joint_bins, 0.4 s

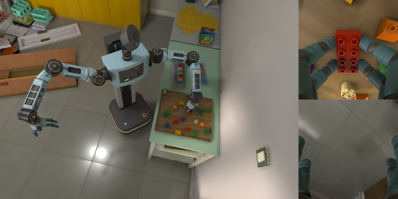R joints 32 131 -58 84 -54 78 50, 216 -671 228, 0 0 -100, 0 100 0, 112, tips 19 -66 131, 19 66 131, -19 66 131, -19 -66 131. L joints 87 66 -101 95 -93 76 121, 478 354 43, 0 1 -100, -2 100 1, 25, tips 19 20 130, 19 -21 131, -19 -21 130, -19 20 130. Torso joints 642. Base. Camera 844 -306 1358, -40 27 -88, 47 88 5

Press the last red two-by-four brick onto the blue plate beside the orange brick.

128 128 128 128 128 128 128 255 128 128 128 128 128 128 128 128 128 128 128 128 133 178 134 150 128 138 78 23 128 128 128 128 128 128 128 128 128 128 128 128 128 128 128 128
